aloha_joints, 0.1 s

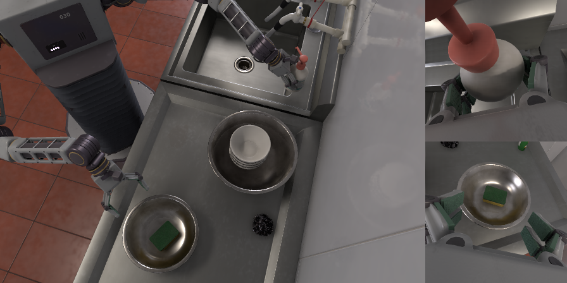R joints 63 23 -56 89 -143 73 35, 756 -29 169, 67 21 -71, 30 -96 0, 112. L joints 8 73 -3 89 -146 70 61, 582 762 111, 40 59 -70, 83 -56 0, 81. Torso joints 256. Camera 1101 89 1226, -35 19 -92, 48 88 0
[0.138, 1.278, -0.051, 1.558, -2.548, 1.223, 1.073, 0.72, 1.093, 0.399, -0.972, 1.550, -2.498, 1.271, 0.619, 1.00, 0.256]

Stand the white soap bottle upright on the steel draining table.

[0.057, 1.328, -0.023, 1.611, -2.526, 1.210, 1.130, 0.65, 1.090, 0.401, -0.973, 1.552, -2.499, 1.270, 0.620, 1.00, 0.257]
